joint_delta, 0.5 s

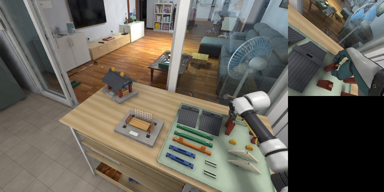R joints 19 56 76 34 -67 32, 467 -657 87, 0 0 -100, 75 -66 0, 24, tips 15 29 124, 24 69 125, 6 67 125, -10 40 65, -21 39 59. Torso joints 354. Base. Camera 92 -30 630, 77 -22 -60, -27 -96 0

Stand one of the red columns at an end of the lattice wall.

R501497497497502499488t500503501i500493500m500493500r500500500l500500501 B500500500
